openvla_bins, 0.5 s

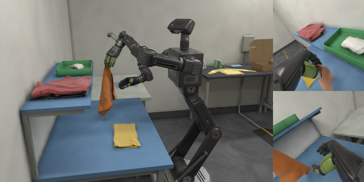R -109 -38 1851, -66 58 -49, -70 -22 68, 46, tips 15 16 124, 21 77 125, 4 77 125, -12 79 122, -28 80 109. L -200 -183 1634, -34 84 42, 34 -30 89, 0, tips 14 -43 122, 21 -57 124, 4 -58 124, -13 -55 122, -28 -56 109. Base. Camera 1574, -1 -95 -31

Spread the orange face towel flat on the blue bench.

128 128 128 128 128 128 122 128 128 128 128 128 128 128 128 128 128 128 128 128 128 128 128 128 128 128 128 128 0 128 128 128 128 128 128 128 128 128 128 128 128 128 128 128 128 128 128
